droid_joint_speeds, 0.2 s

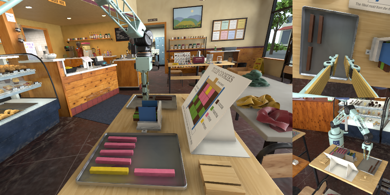R joints -28 48 76 0 57 62, 839 434 75, -2 -1 -100, -56 -83 2, 25. Torso joints 58. Base. Camera 489 -356 367, 38 86 -33, 90 -42 -5

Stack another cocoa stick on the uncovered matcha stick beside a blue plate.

[0.00, 0.35, -0.76, 0.00, 0.41, 0.01, 0.86, 0.000, 0.000, 0.000, 0.00]
